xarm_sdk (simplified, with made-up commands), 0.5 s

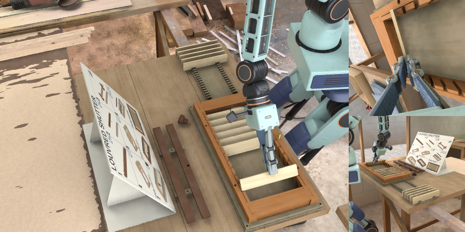R 261 427 71, -17 62 -77, 19 -74 -64, 4. Camera 548 1135 1056, -2 -69 -73, -100 5 -2
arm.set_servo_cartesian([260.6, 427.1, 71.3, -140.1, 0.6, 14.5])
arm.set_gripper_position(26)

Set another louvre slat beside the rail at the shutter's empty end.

arm.set_servo_cartesian([255.5, 448.7, 44.8, -140.3, 0.7, 14.3])
arm.set_gripper_position(0)
